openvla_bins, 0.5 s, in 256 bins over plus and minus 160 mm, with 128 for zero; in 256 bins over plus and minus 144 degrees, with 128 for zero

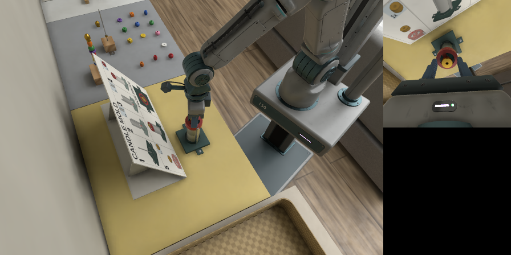R 8 -35 871, -4 52 85, -4 -85 52, 50. Camera 873, 4 -52 -85

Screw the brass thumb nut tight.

128 128 128 128 128 128 34
